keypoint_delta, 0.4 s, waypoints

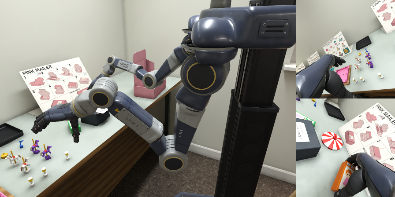R -324 475 1134, 0 100 0, -98 0 -22, 89, tips 15 -7 124, 21 97 126, 4 98 126, -12 97 121, -28 96 107. L -294 350 526, -33 94 6, 93 34 -16, 96, tips 15 12 123, 21 -104 125, 4 -106 125, -13 -107 122, -28 -104 102. Base. Camera 1324, -1 41 91, 100 2 0

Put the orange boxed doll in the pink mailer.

R500494500485500498515500502t499517503i500488501m500497500r500497500l500497501 L499500500503499500502501499t500501500i500498500m500500500r500500500l500500500 B500500500
